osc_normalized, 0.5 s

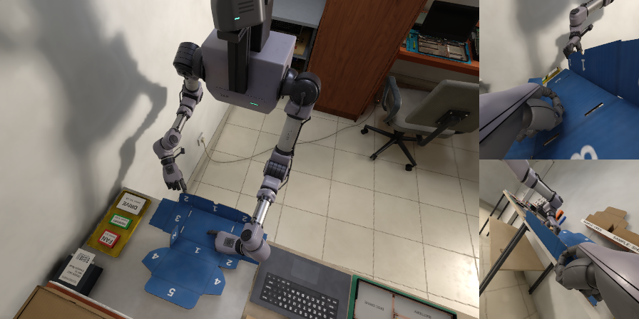R 354 -187 821, 32 31 -90, 65 62 44, 0, tips 33 78 94, 27 111 121, 5 40 64, -11 37 59, -27 36 54. L 509 75 809, 1 -32 -95, -2 95 -32, 0, tips 32 -78 95, 26 -110 121, 5 -40 64, -11 -37 59, -27 -36 55. Base. Camera 769 242 1921, -51 -18 -84, -35 94 1

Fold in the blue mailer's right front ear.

[0.333, 0.048, 0.115, -0.003, 0.001, 0.264, 1.00, 0.000, 0.000, 0.000, 0.005, -0.006, 0.005, 0.000, 0.000, 0.000, 0.000, 0.000, 0.000, 0.000, 0.000, 0.000, 0.000, 0.000, 0.000, 0.000, 0.000, 0.000, 1.00, 0.000, 0.000, 0.000, 0.000, 0.000, 0.000, 0.000, 0.000, 0.000, 0.000, 0.000, 0.000, 0.000, 0.000, 0.000, 0.000, 0.000, 0.000]
